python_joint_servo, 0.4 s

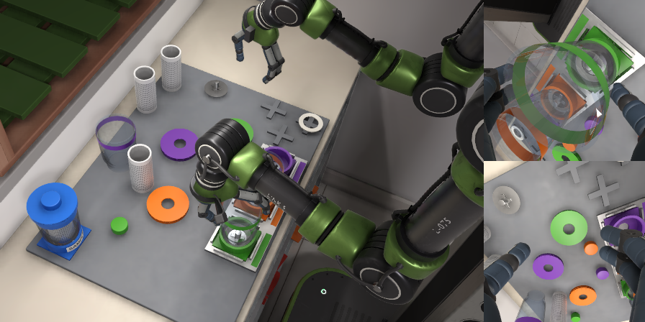R joints -3 0 111 -13 -73 -160, 522 -221 1019, 0 0 -100, -96 29 0, 72, tips 0 -45 145, 12 44 146, -12 44 147. L joints -13 -1 100 -7 -91 -138, 402 116 936, -44 -24 -87, 75 43 -50, 93, tips 0 55 145, 12 -55 146, -12 -55 146. Torso joints 787. Base. Camera 233 692 1918, 18 -57 -80, -91 -41 9
right.servo_j([-0.055, 0.006, 1.936, -0.233, -1.277, -2.801])
right.gripper.move(0.072)
right.move_thumb(0.000, -0.045, 0.145)
right.move_index(0.012, 0.044, 0.146)
right.move_middle(-0.012, 0.044, 0.147)
left.servo_j([-0.221, -0.023, 1.741, -0.126, -1.588, -2.416])
left.gripper.move(0.093)
left.move_thumb(0.000, 0.055, 0.145)
left.move_index(0.012, -0.055, 0.146)
left.move_middle(-0.012, -0.055, 0.146)
torso.move(0.787)
base.move(0.000, 0.000, 0.000)

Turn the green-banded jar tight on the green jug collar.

right.servo_j([-0.056, 0.006, 1.936, -0.234, -1.278, -2.800])
right.move_index(0.012, 0.045, 0.146)
right.move_middle(-0.012, 0.045, 0.147)
left.servo_j([-0.291, 0.016, 1.692, -0.041, -1.539, -2.929])
left.gripper.move(0.079)
left.move_thumb(0.000, 0.023, 0.142)
left.move_index(0.012, -0.032, 0.147)
left.move_middle(-0.012, -0.033, 0.147)
